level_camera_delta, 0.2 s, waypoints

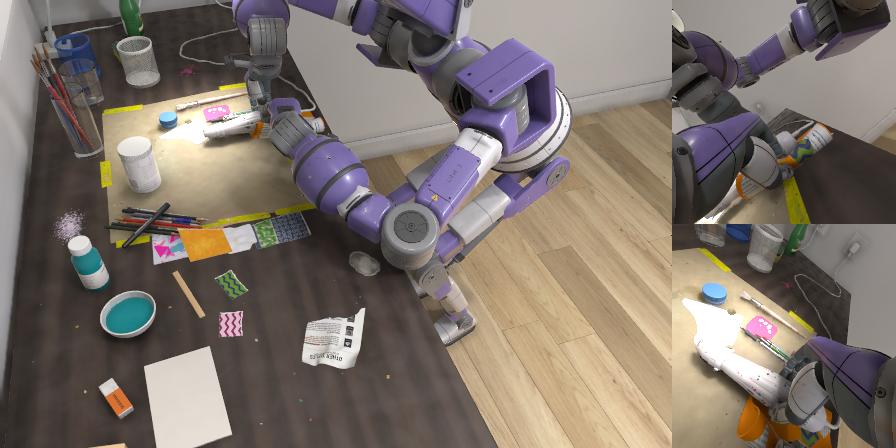R -170 732 1070, 8 97 -21, -35 23 91, 39, tips 15 19 124, 21 72 125, 4 73 125, -12 72 122. L -107 746 1027, -14 88 45, 13 47 -87, 0, tips 16 -39 123, 17 -54 124, 7 -45 62, -10 -43 56. Camera 770, 0 71 70, 100 0 0

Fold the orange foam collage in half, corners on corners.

R500502500500500500485t500519496i499490498m500494498r500496499 L500498498497500499510t500516501i499484501m499501508r500504507
